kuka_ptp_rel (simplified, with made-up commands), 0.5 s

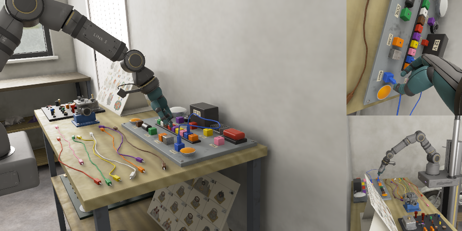R joints -16 32 -22 98 3 23 -59, 562 -68 97, 6 -65 -76, 71 56 -43, 12, tips 13 22 104, 13 57 105, 5 36 62. Torso joints 580. Base. Camera 139 -911 378, 45 85 -26, 88 -48 -6

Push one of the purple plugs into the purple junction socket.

PTP_REL {A1 -0.11, A2 0.39, A3 1.73, A4 -5.86, A5 -2.61, A6 15.90, A7 -14.74}
SET_torso({t1 -1.2})
